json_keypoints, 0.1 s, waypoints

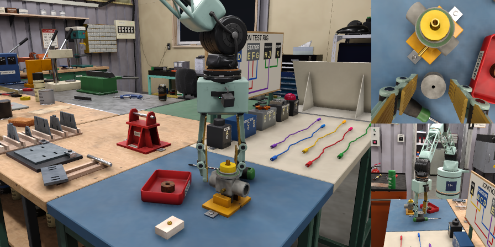R 888 -424 38, 1 0 -100, -59 81 0, 67. Camera 272 -836 359, 73 63 -25, 65 -76 -1
{"arm": {"points": [886.9, -424.3, 158.0, 913.3, -459.4, 38.1, 861.8, -389.0, 37.9]}}

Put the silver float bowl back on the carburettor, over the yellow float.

{"arm": {"points": [887.1, -424.8, 158.3, 906.4, -450.0, 38.2, 868.2, -398.4, 38.4]}}
